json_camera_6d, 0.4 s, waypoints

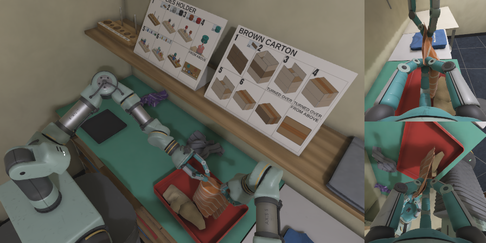R 163 254 824, -24 44 86, -74 49 -46, 0, tips 0 -10 148, 5 5 148, -5 5 147. L 86 209 886, 75 64 -13, -44 35 -83, 0, tips 0 8 148, 3 -7 147, -7 -5 148. Base. Camera 1043, 6 -70 -71
{"right": {"position": [0.163, 0.254, 0.824], "rotation": [0.622, 0.755, -0.210, -0.744, 0.486, -0.459], "gripper": 0.000, "thumb": [0.000, -0.010, 0.148], "index": [0.005, 0.005, 0.148], "middle": [-0.005, 0.005, 0.147]}, "left": {"position": [0.086, 0.209, 0.886], "rotation": [0.486, -0.683, -0.545, -0.442, 0.346, -0.828], "gripper": 0.000, "thumb": [0.000, 0.008, 0.148], "index": [0.003, -0.007, 0.147], "middle": [-0.007, -0.005, 0.148]}, "base": [0.000, 0.000, 0.000]}

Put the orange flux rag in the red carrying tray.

{"right": {"position": [0.149, 0.259, 0.812], "rotation": [0.622, 0.754, -0.210, -0.743, 0.485, -0.461], "gripper": 0.040, "thumb": [0.000, 0.021, 0.127], "index": [-0.028, -0.016, 0.116], "middle": [0.027, -0.015, 0.116]}, "left": {"position": [0.069, 0.216, 0.872], "rotation": [0.489, -0.683, -0.542, -0.440, 0.344, -0.830], "gripper": 0.041, "thumb": [0.000, -0.022, 0.127], "index": [-0.028, 0.016, 0.116], "middle": [0.027, 0.015, 0.116]}, "base": [0.000, 0.000, 0.000]}
